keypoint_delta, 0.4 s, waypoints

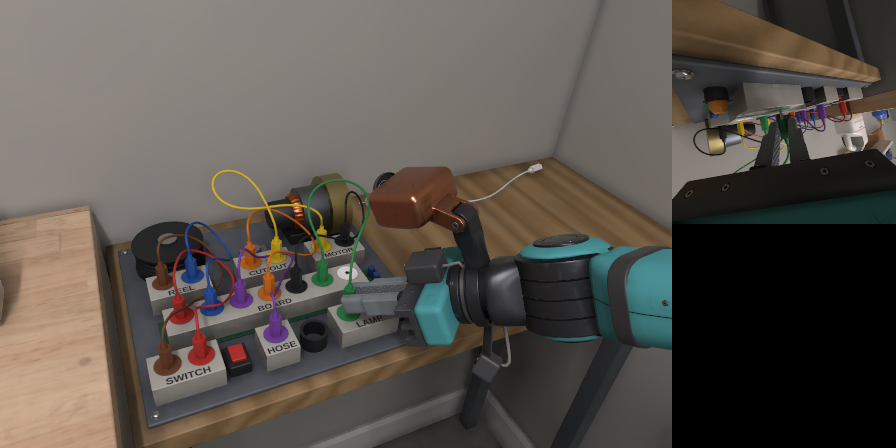R 43 407 439, -82 44 36, -40 0 -92, 13. Camera 461, 3 57 82, 100 -5 0

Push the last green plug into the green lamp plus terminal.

R500506499495500489505500512
